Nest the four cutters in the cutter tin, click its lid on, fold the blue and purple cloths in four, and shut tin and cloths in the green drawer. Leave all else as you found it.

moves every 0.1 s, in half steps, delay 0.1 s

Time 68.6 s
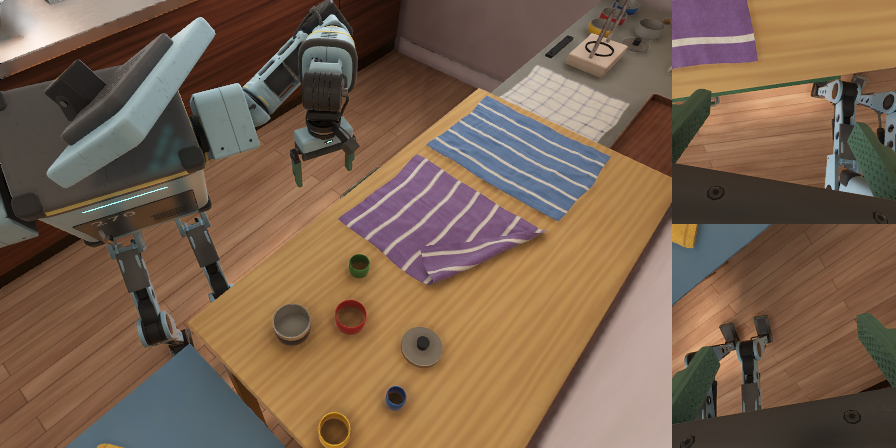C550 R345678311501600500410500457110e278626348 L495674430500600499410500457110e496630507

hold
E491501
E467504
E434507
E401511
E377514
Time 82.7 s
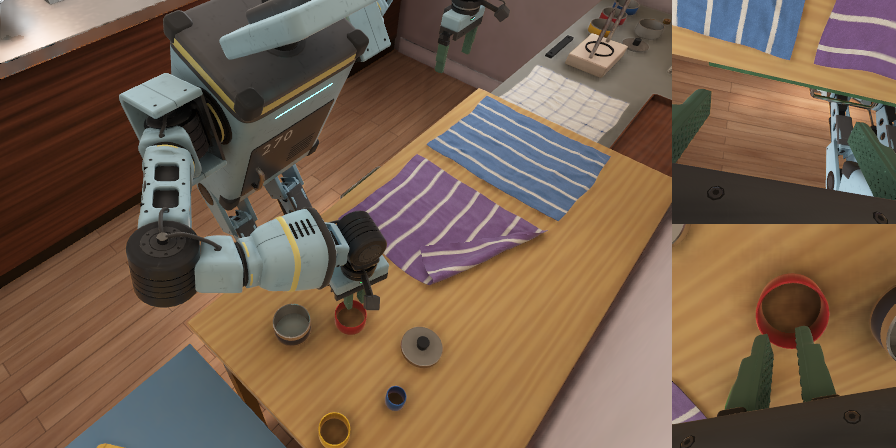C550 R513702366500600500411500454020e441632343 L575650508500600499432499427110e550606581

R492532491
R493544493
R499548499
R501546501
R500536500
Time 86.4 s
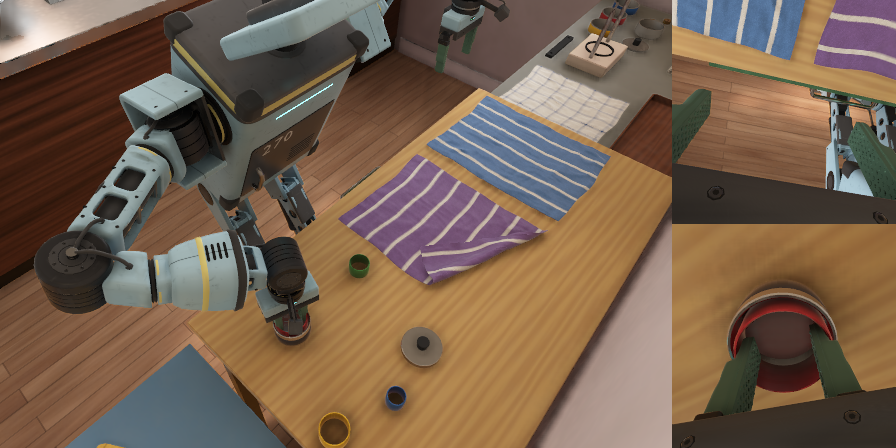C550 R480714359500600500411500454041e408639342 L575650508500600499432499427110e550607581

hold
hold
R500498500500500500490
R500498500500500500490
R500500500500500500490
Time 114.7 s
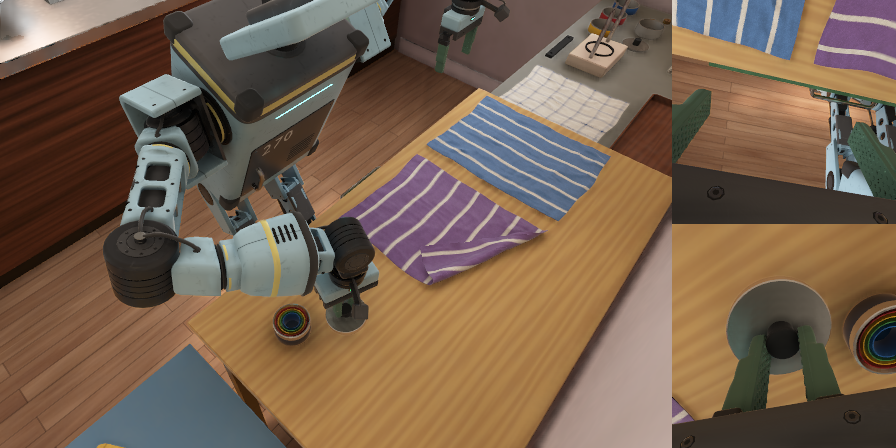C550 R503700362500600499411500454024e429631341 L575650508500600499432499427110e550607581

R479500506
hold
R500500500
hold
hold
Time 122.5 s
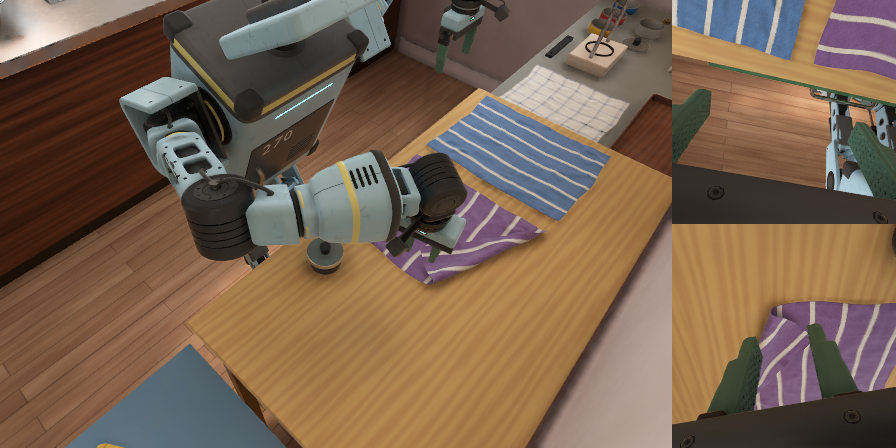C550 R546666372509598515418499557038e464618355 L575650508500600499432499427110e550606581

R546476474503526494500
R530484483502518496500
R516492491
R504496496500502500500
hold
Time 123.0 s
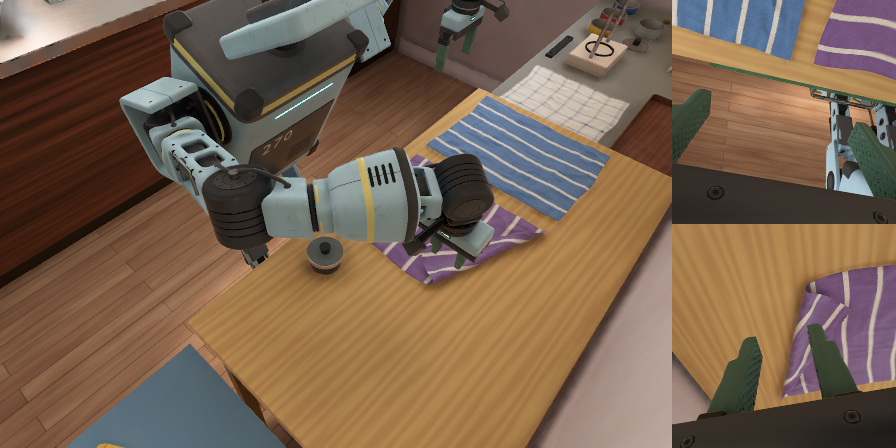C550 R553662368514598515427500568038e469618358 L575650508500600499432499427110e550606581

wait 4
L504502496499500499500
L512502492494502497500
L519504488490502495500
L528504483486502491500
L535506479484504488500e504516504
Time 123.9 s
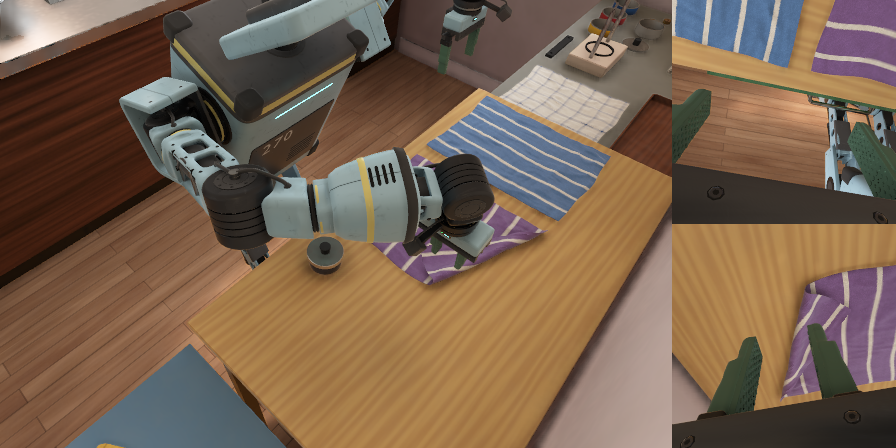C550 R553662368514598515426500568038e469618358 L578651506503600494431497428110e551609582

L542506472481506485500e505520506
Re499492501 L551504467478508482500e511524503
L557500461475508479500
L563498459476508476500
L568496453473510473500
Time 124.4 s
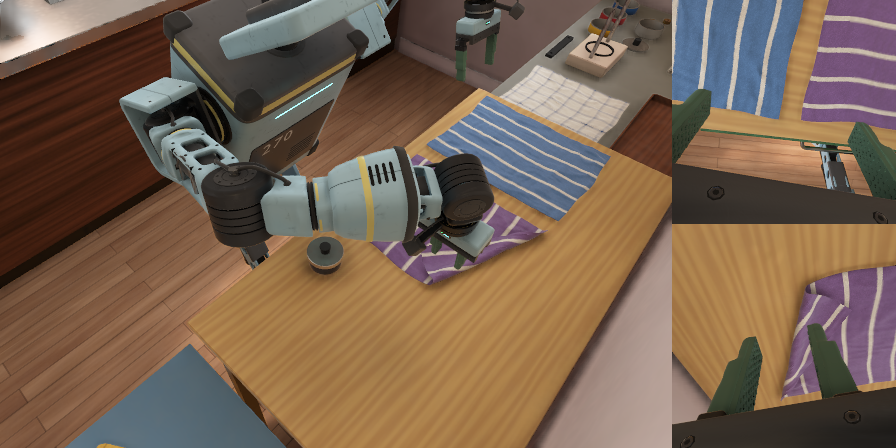C550 R553662368514598515426500568038e469617358 L592651497518595473426495433110e555616582

L573492449472514469500
L577486445469516463500e520542498
L577478442469516460500e524546494
L576470438471518456500e527546491
L573464435472520452500e527542488
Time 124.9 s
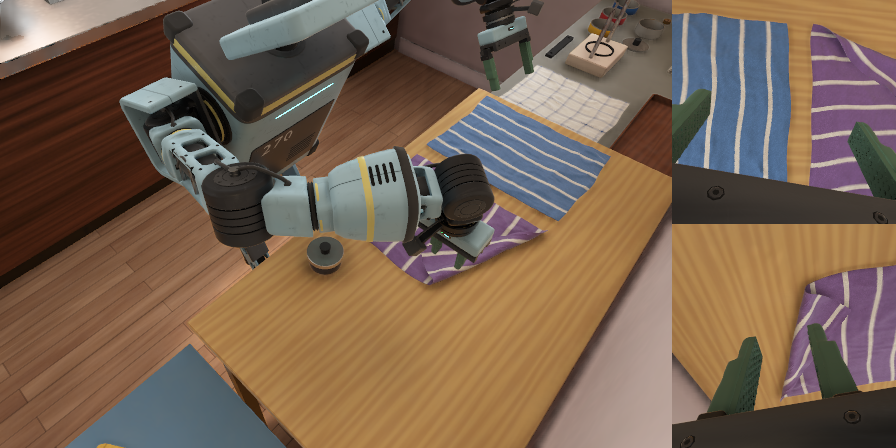C550 R553662368514598515426500568038e469617358 L612647483540574446417503444110e561627581

L565458432471522448500e528540483
R500502500 L557452426473524444500e531542480
L544446424476526441500e534538475
L530442421477526437500
L516438417479528433500
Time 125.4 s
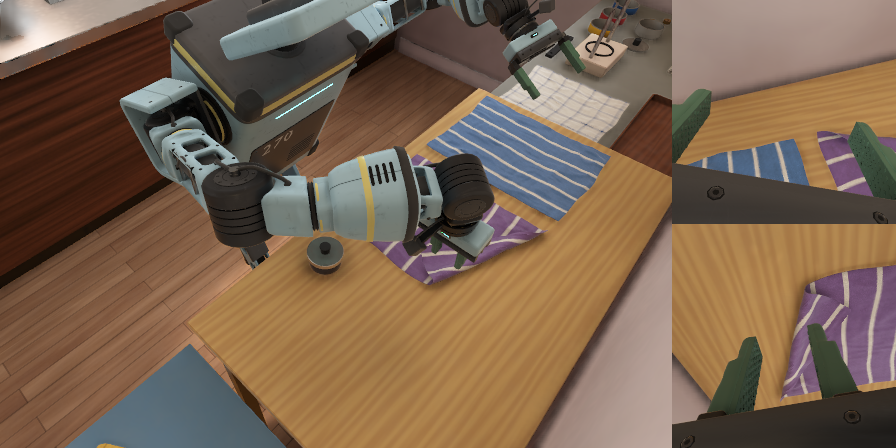C550 R553662368514598515426500568038e469617358 L628635464553534422416535458110e570638574

L502436414480530428500e539532456
L491436413482530427500e540522452
L477438413483528423500e541520444
L459444408487530415500e542520437
L440450408489532415500
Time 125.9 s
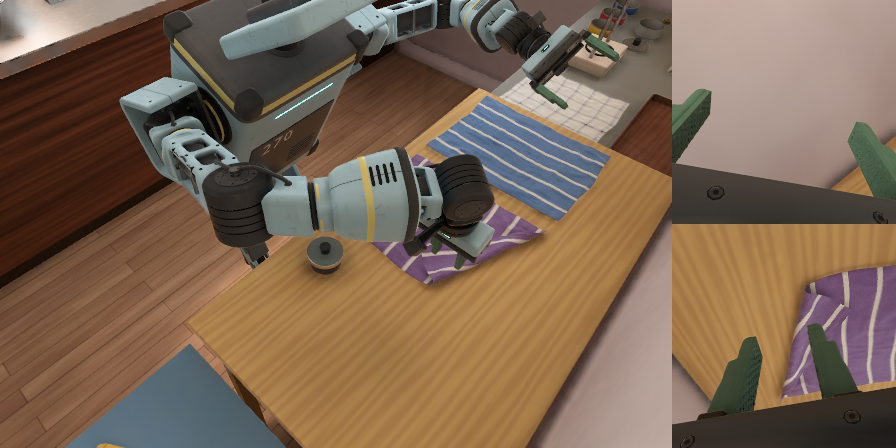C550 R553663368514598515426500568038e469617358 L626618440536487408447578468110e581645560

L424470412494532416500
L410486414496534416500
L404502420499534416500
L400518424502536417500
L401534431503536418500
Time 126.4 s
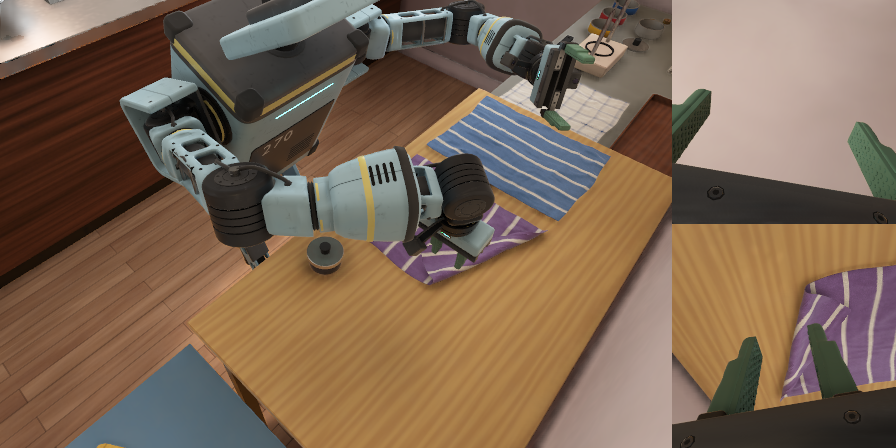C550 R553662368514598515426500568038e469617358 L603613417489473404511595471110e590644541

L406550439506538418500
L413566450509538418500e513464431
L425578460513540420500e507456437
L439586472516540423500e504456434
L455588484519538426500e500456441
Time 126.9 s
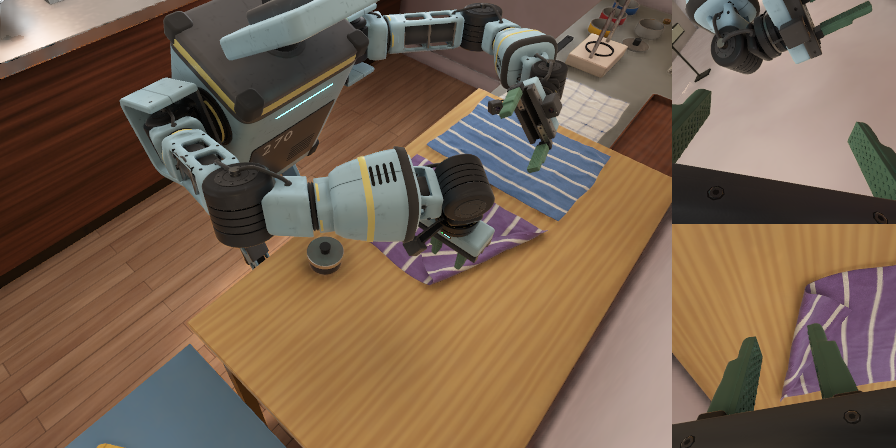C550 R553662368514598515426500568038e469617358 L580630402446507416565567464110e593634522

L473590495521536429500e497458443
L493580504524534432500e492452447
L508578512527532437500e489452450
L522564518527530440500
L532556523528526445500
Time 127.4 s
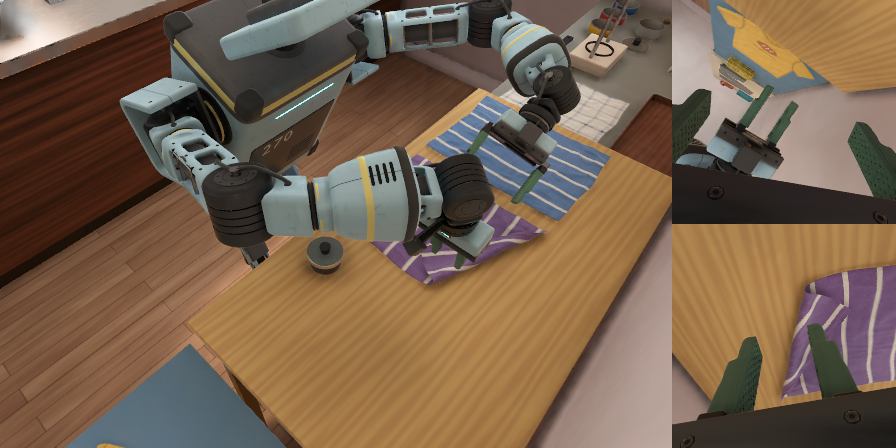C550 R553662368514598515426500568038e469617358 L576652402444560442581527449110e591623508

L539542524528524450500
L543532526527520456500
L546520526524516461500
L544512525523514466500
L540506523521512470500
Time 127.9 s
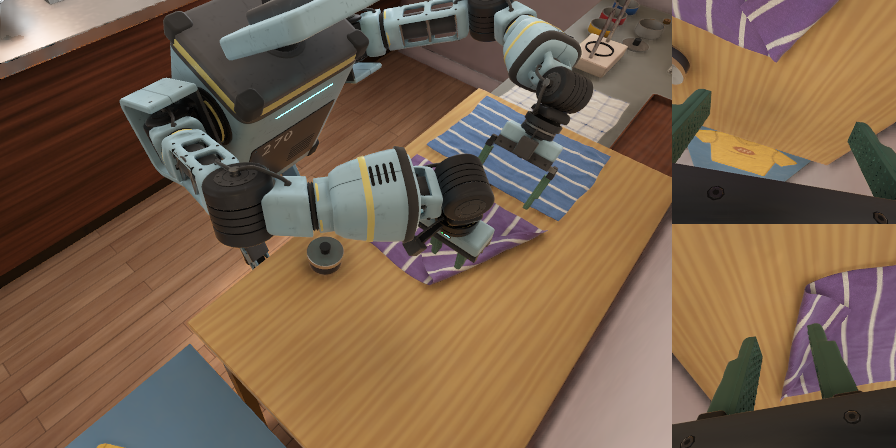C550 R553662368514598515426500568038e469617358 L587662408468590470577506437110e587615500

L533502521518508475500
L528500518514506479500
L522496512511504485500e489480491
L514498506506502492500
L506498503
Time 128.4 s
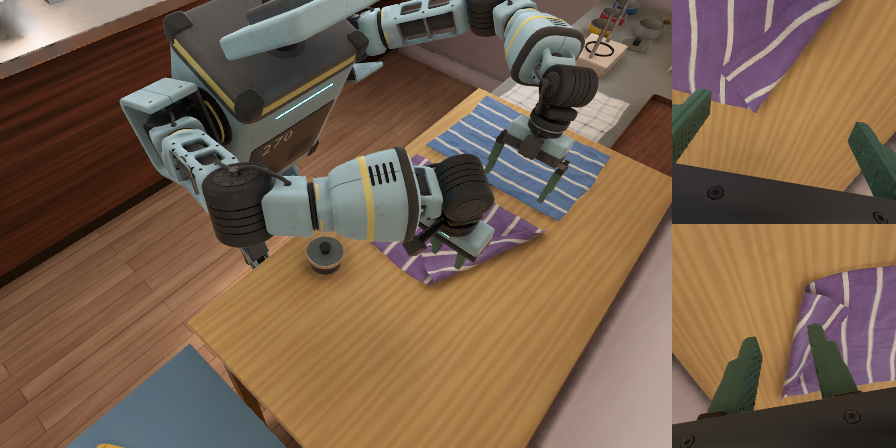C550 R553662368514598515426500568038e469617358 L594662413485598484574500433110e585610497

L501500501501500499500
hold
hold
hold
B498502500
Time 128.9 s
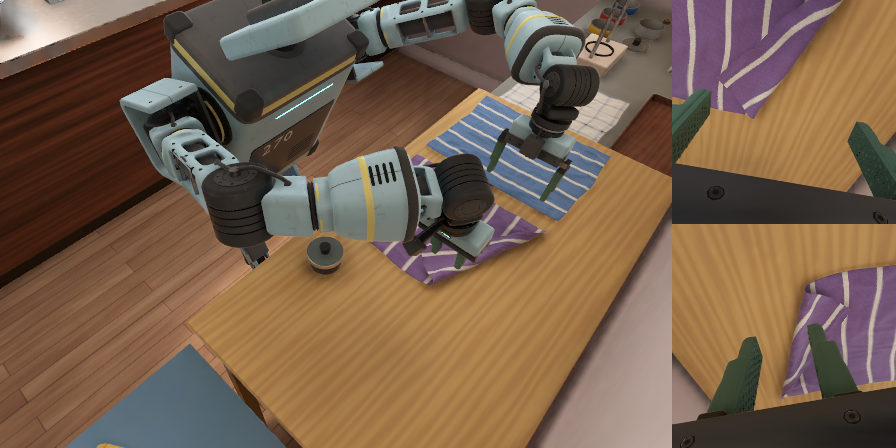C550 R553662368514598515426500568038e469617358 L595662413486598485574500433110e584610497

B494507500
B487515500
B480522501
B475527501
B472531501
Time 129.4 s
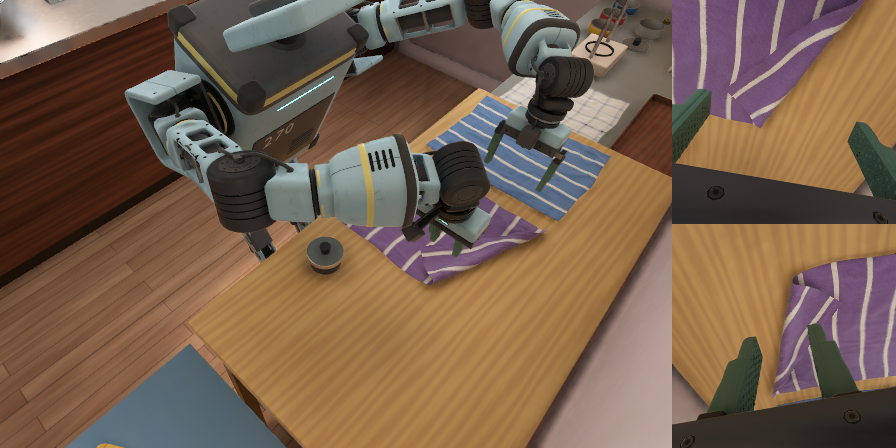C550 R553662380514598515426500568038e469617370 L595662425486598485574500433110e584610509

B470532500
B471531500
B473529501
L499500499 B477525501
B483519500
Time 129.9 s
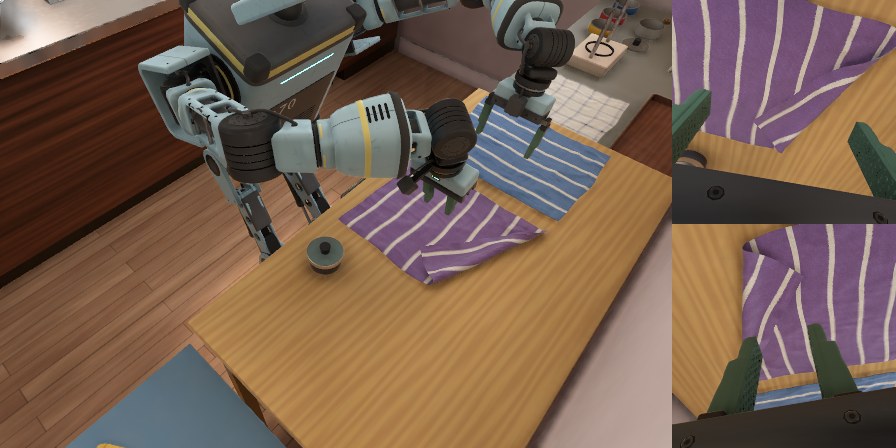C550 R553662403514598515426500567038e469617392 L595662448486598484574500433110e584610532

B490512500
hold
hold
hold
hold
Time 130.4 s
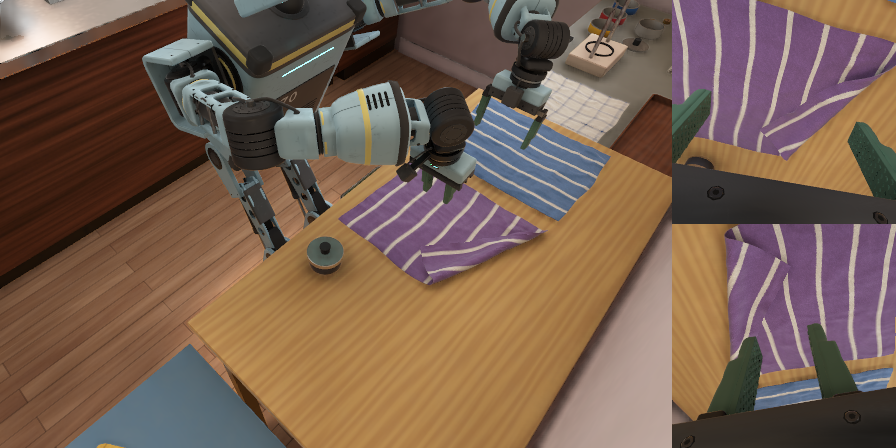C550 R554663406514598515426500567038e469617396 L595662451486598485574500433110e585610535

hold
hold
hold
hold
R496520498499500501500 L499520501501500499460
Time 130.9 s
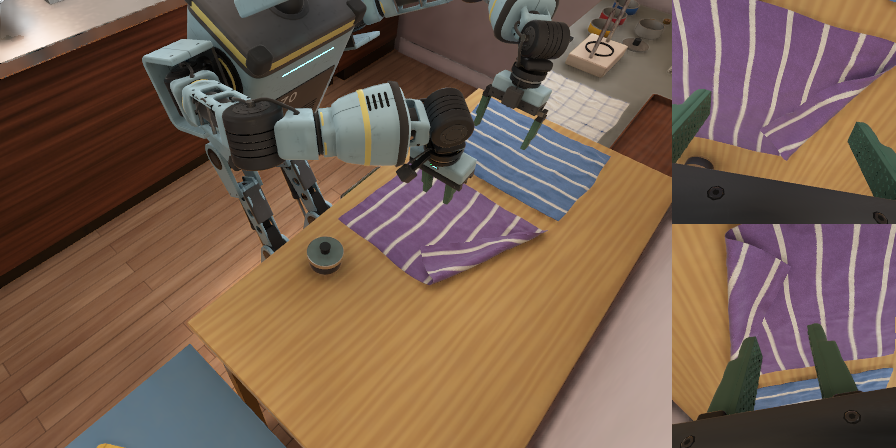C550 R554662406514598515426500567038e469617396 L595662452486598485574500433110e585610535

R492544497496500504500 L498544504504500496460
R486572494493500507500 L500572506507500493460
R485588492491500508500 L500588506510502491460
R483600491490500509500 L498600507510502491464
R481602491490500509500 L497600508510500491500e502524482
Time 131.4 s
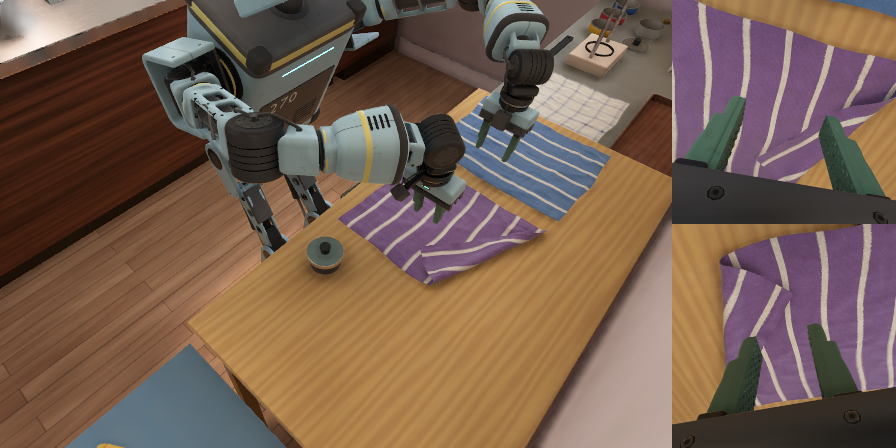C550 R550682405508599508426500568038e469624394 L595682453492599492574500432045e586616533

R482600492490500509500 L498600510510500491500
R483592491490500509500 L498592507510500491500
R487574495493500507500e511522503 L497572506507502493500
R492548497496500504500e508512503 L498546504504502496500
R496522498 L500522503502500496500
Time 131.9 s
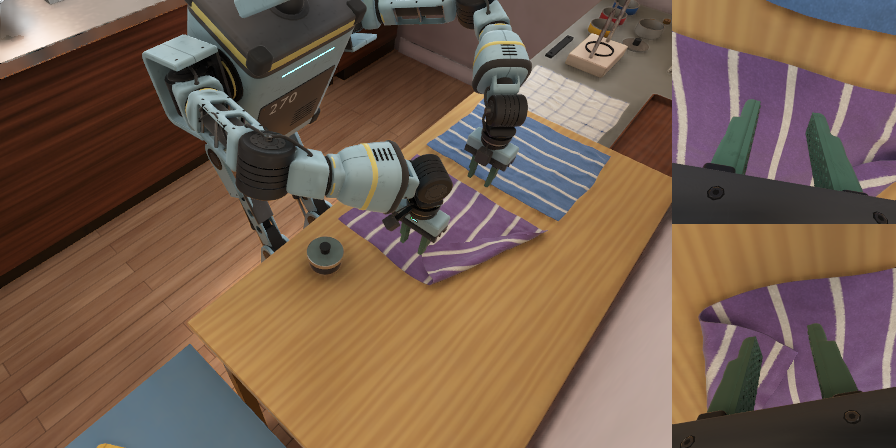C550 R547704403500600501426500568038e472632394 L594704454499600500573500432038e586623527

hold
hold
L500500500
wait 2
R499498501
hold
R499500499
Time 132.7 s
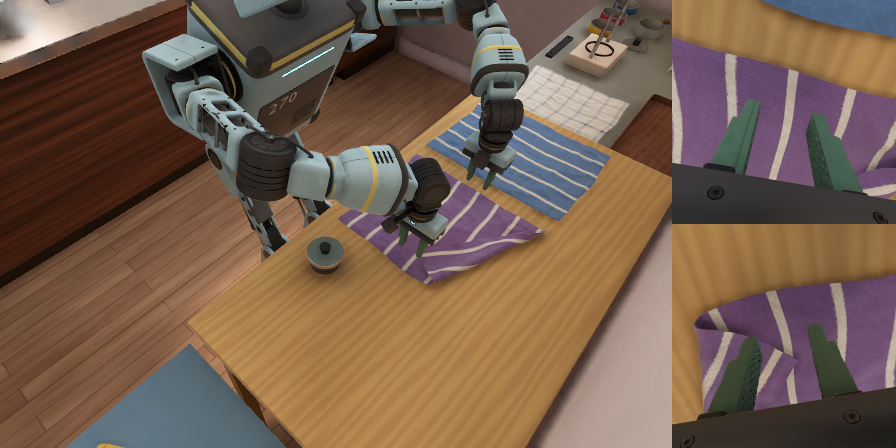C550 R546705403500600501426500568038e472632393 L594705455500600500574500432038e586623527

hold
R500500500
hold
R500508500 L500508500
R499524501 L501524501
R499538501 L500538503
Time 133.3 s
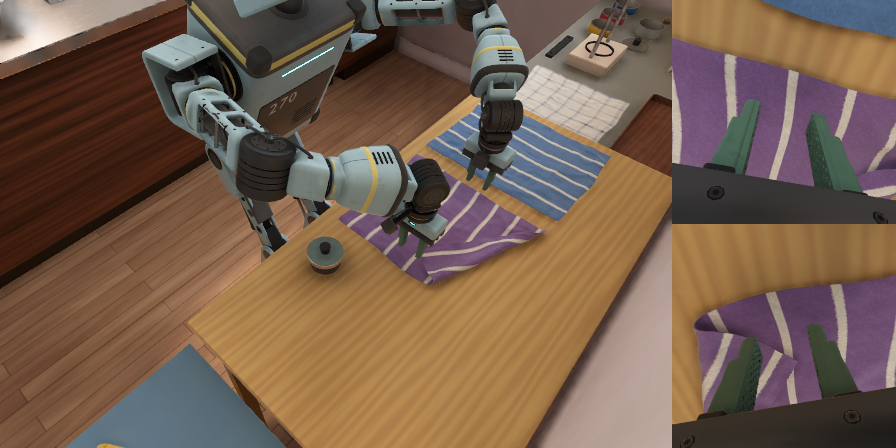C550 R546707403500600501426500568038e472633393 L594707455500600500574500432038e587624527

R499546501 L500546503
R497544500 L500544503
R499536501 L500534500
R500526500 L500526500
R500522500 L500522500
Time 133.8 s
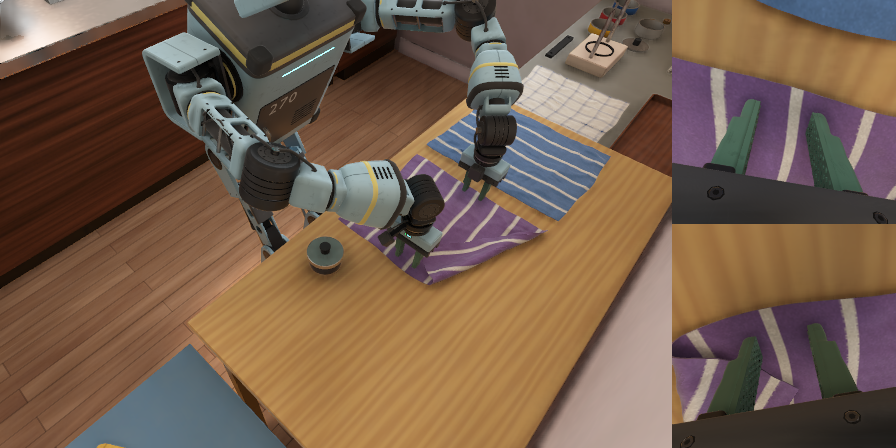C550 R546717403500600501426500568038e473639394 L594717455500600500574500432038e587630525

R499518499 L500518500
hold
hold
hold
R500508500500502500493 L499508501501502501492
R500506500500502500490 L500506500501502501490
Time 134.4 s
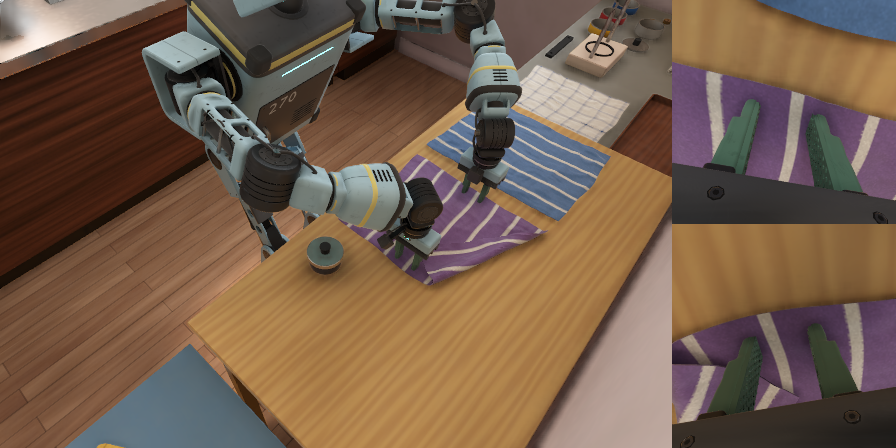C550 R546718403500600500426500568038e473640394 L594718455501600500574499432038e587631525

R499506499500500500490 L500506500501500501490
R499506499500500500490
hold
R500504497501500501493 L500504500501502501500
L499504501501502501490
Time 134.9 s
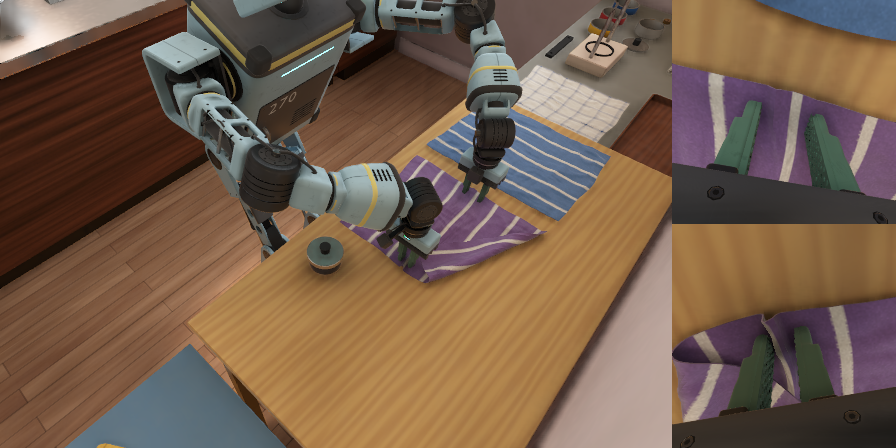C550 R546718403500600500427500568012e473640394 L594718455500600500573499432028e587631525

R500504500500502500496 L499504501501502501490e497494497
L499504501500500500490
R499504499500500500495 L499504501500500500491
L499504501501502501491
R500504500500502500500 L501504501501502501495
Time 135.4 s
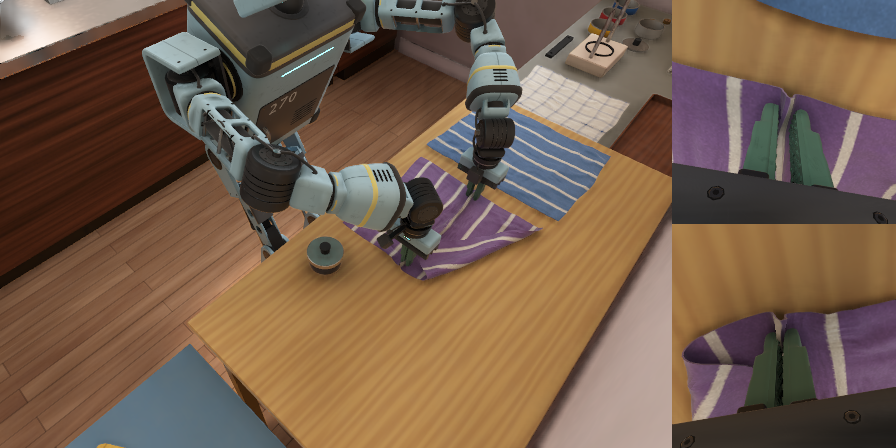C550 R546718403500600500427500569002e473640394 L594718455500600500573499431008e587630525

hold
hold
R499500499 L499502501
R497488500501498501500 L499488501500498500500
R494470505500496500500 L495470507500496500500
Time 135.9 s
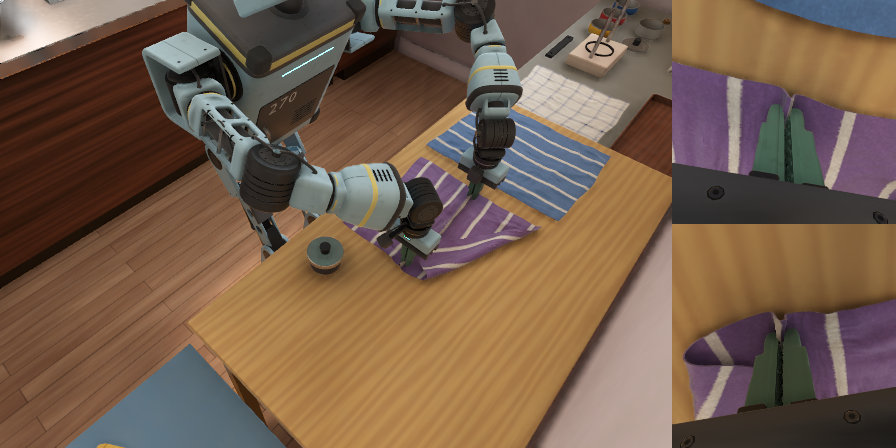C550 R545718403500600500427500569002e473639393 L594717455500600500573500431002e587629525

R485450516 L485450516
R472438528 L472438528
R464426538 L464426538
R461420541 L460422542501498501500
R460420542e471444494 L460420542e494444546
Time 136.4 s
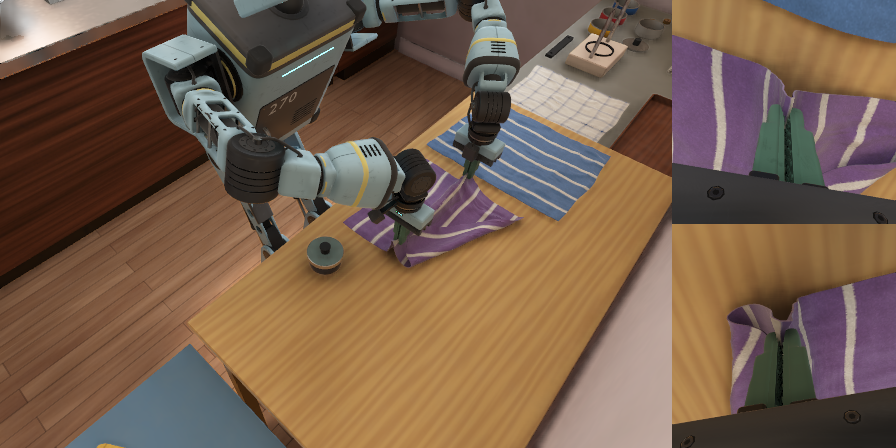C550 R538700411501600500427501568002e465628390 L587700463500600500574500432002e588618536

R457422545e470444497 L458420543
R455424546e472450499 L455424546
R452428549501500501500e470456500 L450430549e496472558
R451434553e472458502 L448434553e500488559
R448436556e470458503 L448436556
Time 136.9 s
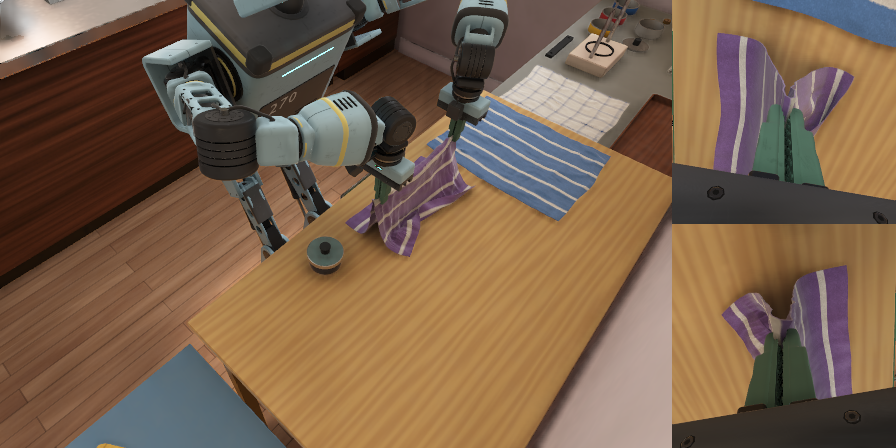C550 R526680424501600500427501568002e457614390 L574680477500600500574500432002e586607551

R445442558 L444442557e496490558
R442448561 L439448561500500500500e498500554
R442452561 L441452560e499506550
R446456557 L445456556e498506542
R458466543 L458466543e497504530
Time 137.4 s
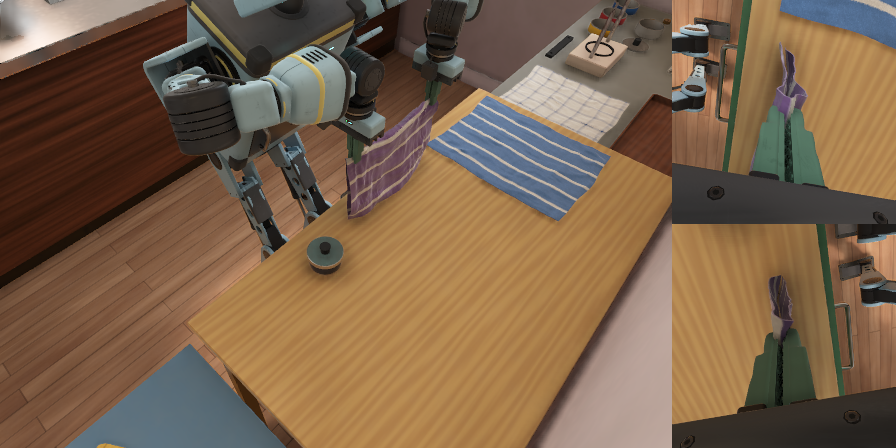C550 R510666440501600500426501568002e450604392 L559666493501600500574499432002e585607565

R472476528 L472476528e501506518
R485490513 L487490512
hold
hold
L500500500
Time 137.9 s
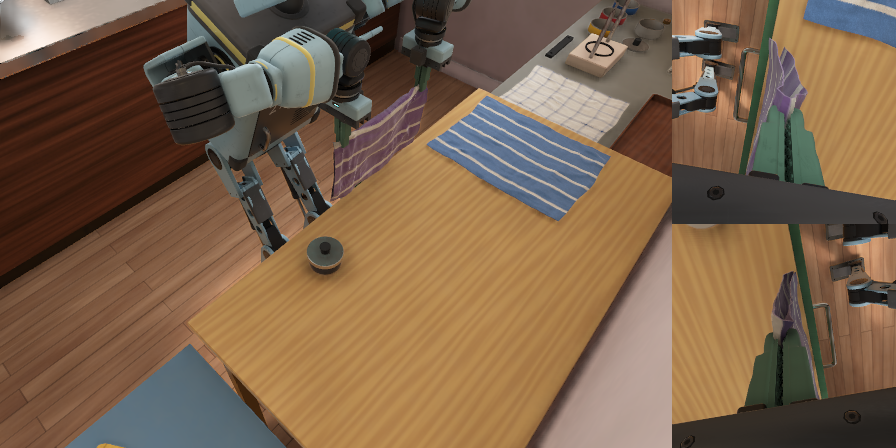C550 R506663444500600500426500568002e449601393 L555662497500600500574500432002e585607568

hold
hold
hold
hold
hold
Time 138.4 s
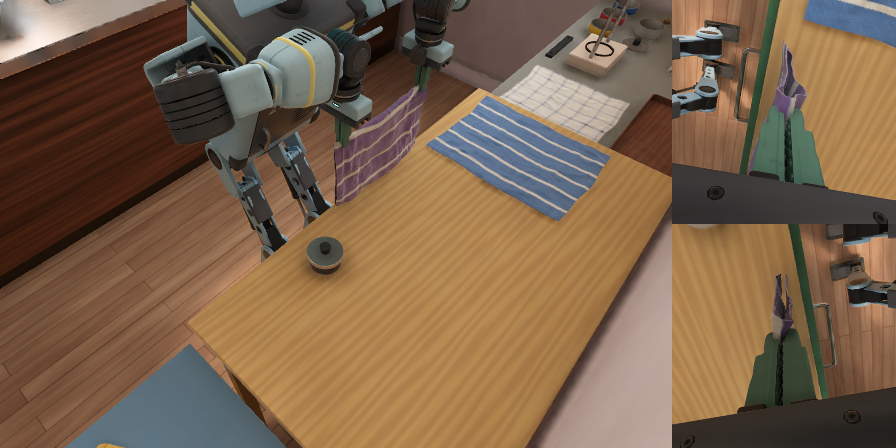C550 R506663444500600500426500568002e449601393 L555662497500600500574500432002e585607568

hold
R513514491 L512514489
R526532479 L525532477
R541552462 L540552464
R550564454 L550564454
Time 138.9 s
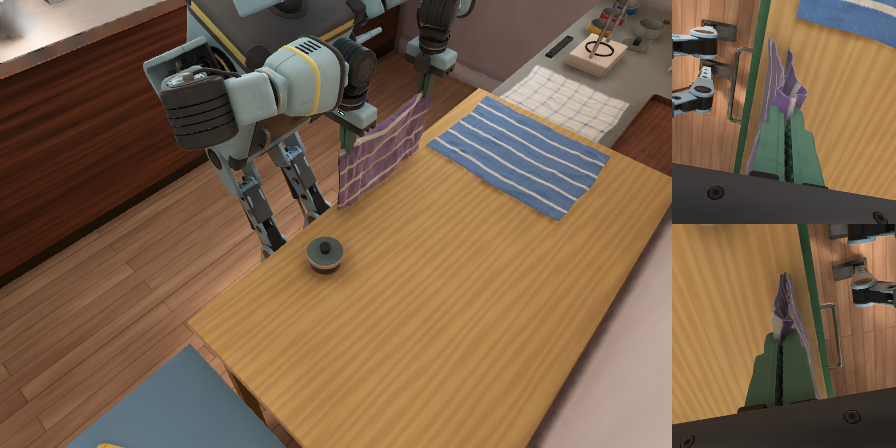C550 R511669440500600500426500568002e452606391 L560669492500600500574500432002e587611564

R553574451 L553574451e514528462
R553576451 L555578453
R553578451 L555580453
R553580451e531544499 L553580454
R553580451 L553578451e509534454
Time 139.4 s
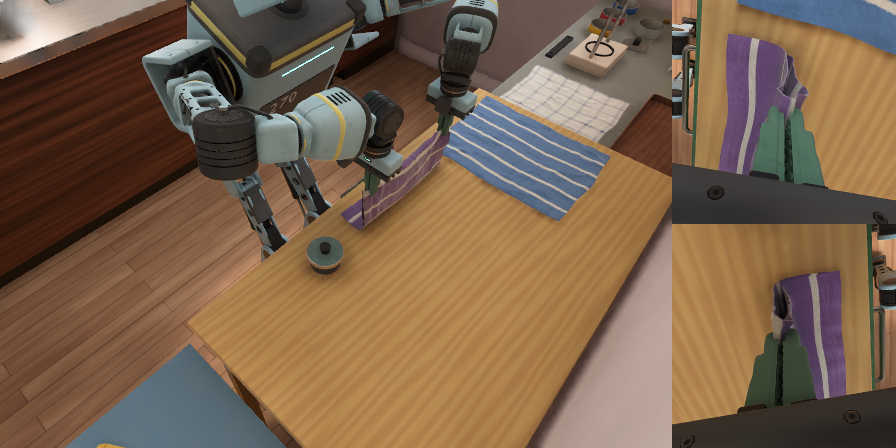C550 R526690426500600500426499568002e460619390 L574690479500600500574501433002e591620553

R553578451 L553578451
R553574451 L553576451
R552580453 L553582454
R547568457 L549568458
R540556464 L541554462
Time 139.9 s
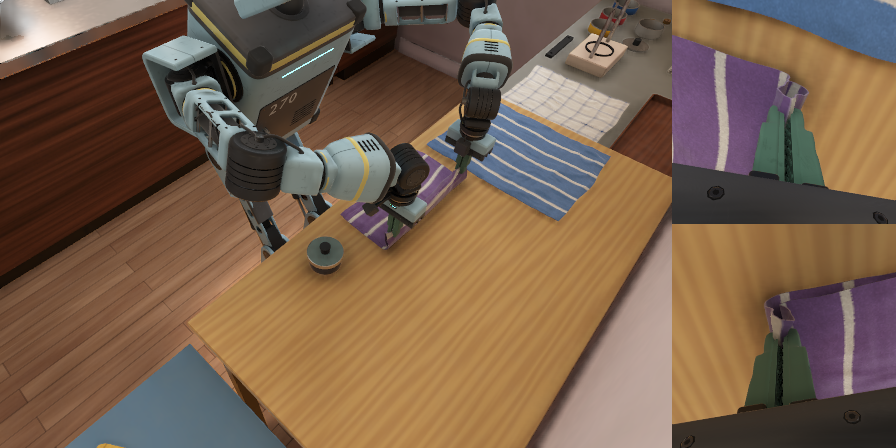C550 R540710413500600501427499568002e470633392 L588710466500600500574501433002e591631540

R533540470 L533540470
R524528478 L524528478
R515514489 L513514488
R504506496500500500534 L504504496500500500533
hold
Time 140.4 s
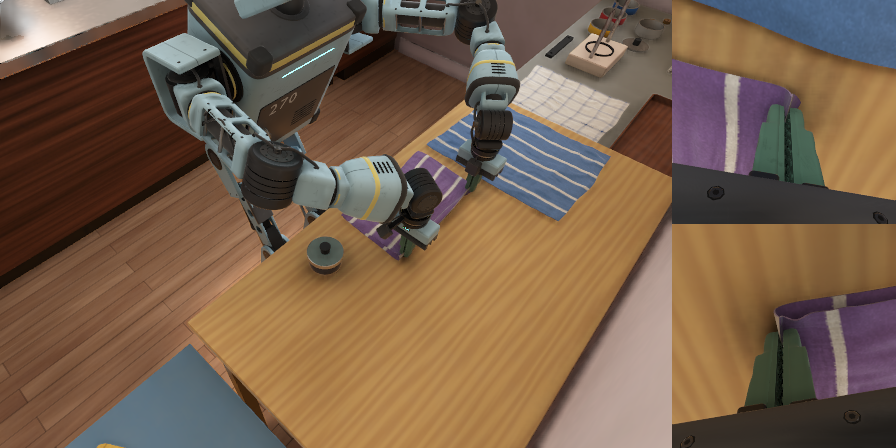C550 R546717408500600500427500568005e474638394 L594717461500600500574500433008e591636534

hold
hold
L500500500
hold
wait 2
R500478500 L500478500
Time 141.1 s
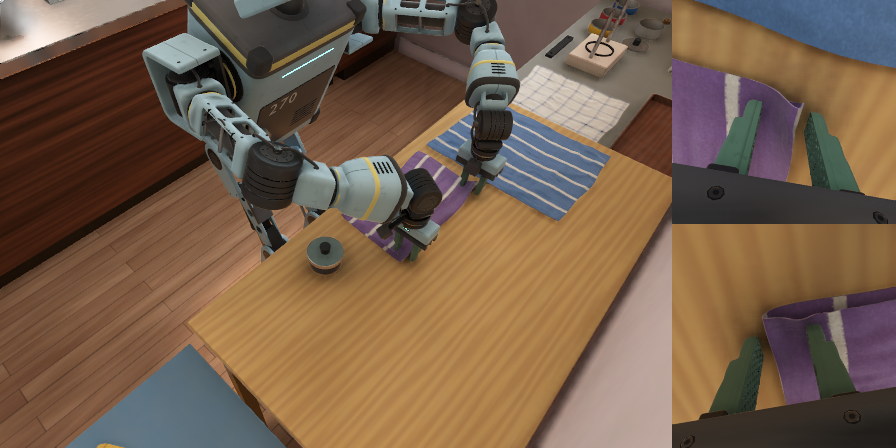C550 R545717408500600500427500568036e473638394 L594717461500600500574500433035e591636534

R500456503500498500510 L499456499500502500510e498472504
R496444517497488500500 L493446493500512500500e496466498
R491452532494476500500 L487452485500524500500
R491470543494468500500 L482470481500532500500
R489488548494466500500 L481488476500534500500
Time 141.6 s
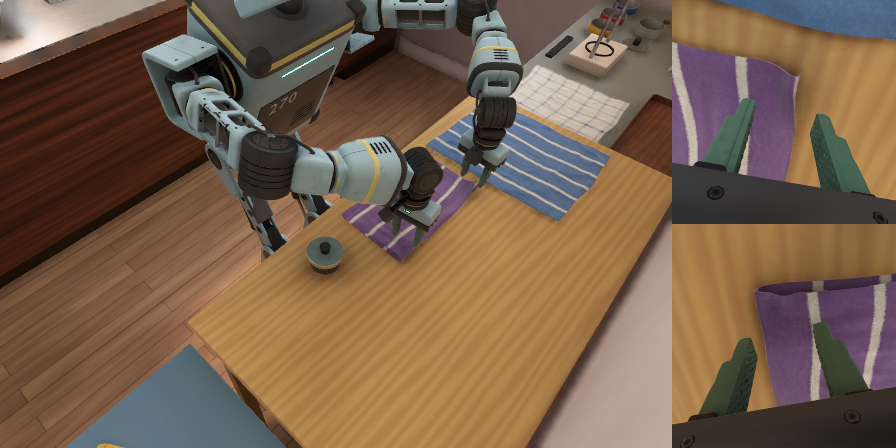C550 R544706414501600497417502556046e473631394 L591705459500600500563500422045e590630533

R489498550494464500500 L481498476501536501500
R491498549493462501500 L480500478501538501500
R491496549493462501500e512482513 L478500479500538500500
R491496546494464500500 L481498479500536500500
R489498545494464500500 L483496478500536500500
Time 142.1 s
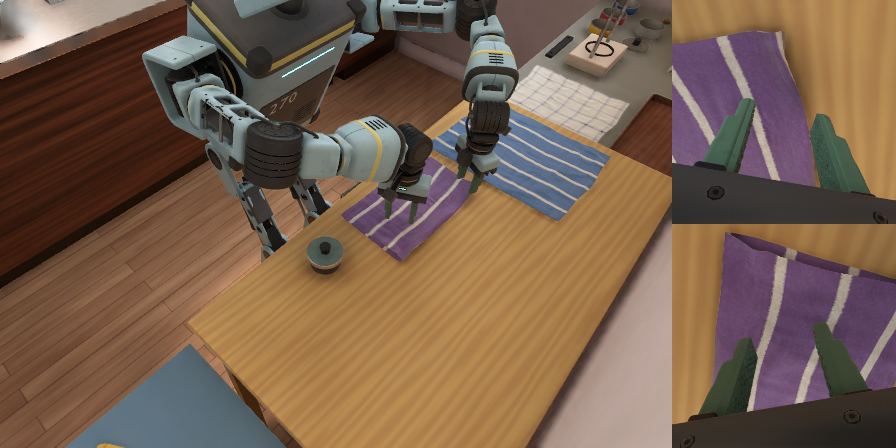C550 R541705428503600491403505524046e475627397 L586705453500600500532500405045e588631528

R489500548494464500500 L481500479500536500500
R491496546493464498500 L481500479500538500500
R491496546494462500500 L482498481501538501500
R491498546494462500500 L481498479501536501500
R491498546493464501500 L481498479500536500500
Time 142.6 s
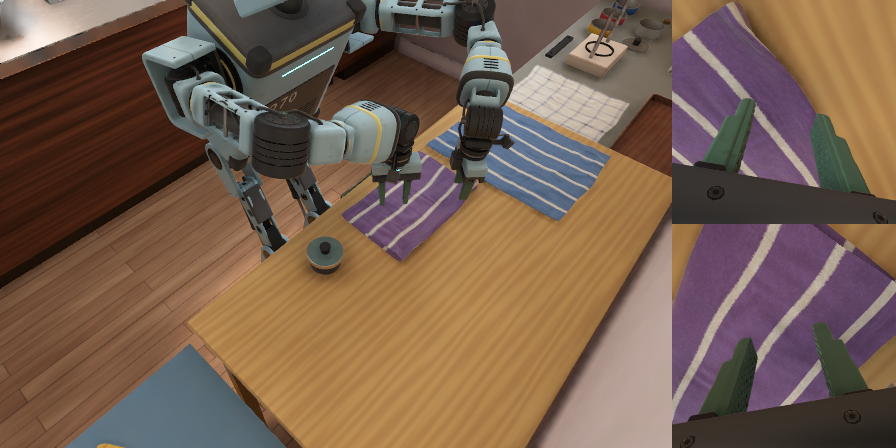C550 R539704441507599487401506488046e479625401 L581704447500600500497500400045e586632522

R491498546493464501500 L481498479500536500500
R492498548494464500500 L481498479500538500500
R492498548493464498500e519484524 L481498479500538500500
R491498546493464498500 L480498478501536501500
R491498549494462500500 L481498479501536501500
